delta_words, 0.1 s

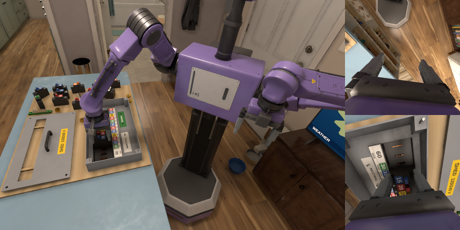R -267 661 562, 0 100 0, -95 0 -32, 58. L 303 427 415, 0 100 0, 90 0 -44, 94. Base. Camera 1562, 6 66 75, 100 -9 0

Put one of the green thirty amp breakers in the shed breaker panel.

R left 1 up 30 away 3 L right 0 B500500500
